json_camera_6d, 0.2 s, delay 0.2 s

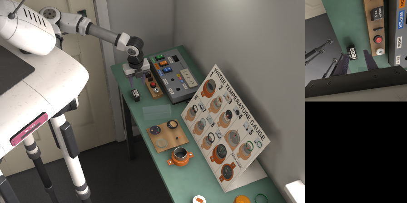R -68 -83 1963, 3 65 76, 94 -28 20, 43. Base. Camera 1514, -3 -65 -76
{"arm": {"position": [-0.068, -0.083, 1.963], "rotation": [-0.338, -0.707, 0.621, 0.941, -0.276, 0.197], "gripper": 0.043}, "base": [0.000, 0.000, 0.000]}

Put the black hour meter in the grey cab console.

{"arm": {"position": [-0.081, -0.059, 1.963], "rotation": [-0.330, -0.710, 0.623, 0.944, -0.264, 0.199], "gripper": 0.043}, "base": [0.000, 0.000, 0.000]}
